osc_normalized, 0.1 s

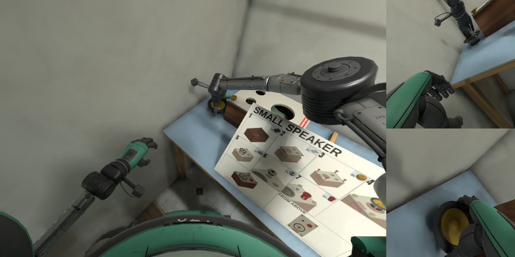R 632 -123 33, -10 3 -99, 90 -43 -10, 96, tips -1 5 124, 21 125 111, 4 125 113, -13 125 109, -29 121 88. L 369 166 37, 39 -15 -91, -84 35 -41, 46, tips 15 -17 124, 21 -77 125, 4 -77 125, -13 -77 121, -27 -79 109. Base. Head 0 50. Camera 107 -10 572, 59 1 -81, 0 -100 -1

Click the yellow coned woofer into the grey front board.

[0.000, 0.000, 0.000, 0.000, 0.000, 0.000, -0.88, 0.000, 0.000, 0.000, 0.000, 0.000, 0.000, 0.000, 0.000, 0.000, 0.000, 0.000, 0.000, 0.000, 0.000, 0.000, 0.000, 0.000, 0.000, 0.000, 0.000, 0.000, 0.04, 0.000, 0.000, 0.000, 0.000, 0.000, 0.000, 0.000, 0.000, 0.000, 0.000, 0.000, 0.000, 0.000, 0.000, 0.000, 0.000, 0.000, 0.000, 0.000, 0.000]
